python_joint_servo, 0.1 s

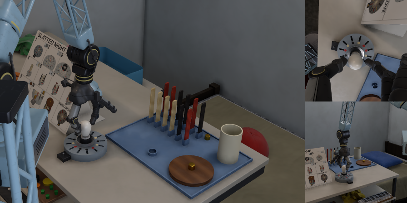R joints 6 52 -8 114 23 16 -1, 619 -126 111, -1 0 -100, 85 -53 -1, 53, tips 0 -39 176, 30 125 157, 0 37 178, -30 125 157. Torso joints 728. Base. Camera -799 -397 1053, 86 2 -51, 5 -100 5
arm.servo_j([0.099, 0.910, -0.145, 1.986, 0.410, 0.282, -0.022])
arm.gripper.move(0.053)
arm.move_thumb(0.000, -0.039, 0.176)
arm.move_index(0.030, 0.125, 0.157)
arm.move_middle(0.000, 0.037, 0.178)
arm.move_ring(-0.030, 0.125, 0.157)
torso.move(0.728)
base.move(0.000, 0.000, 0.000)

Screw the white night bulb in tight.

arm.gripper.move(0.040)
arm.move_thumb(0.000, -0.031, 0.176)
arm.move_index(0.030, 0.124, 0.157)
arm.move_middle(0.000, 0.031, 0.178)
arm.move_ring(-0.030, 0.124, 0.157)
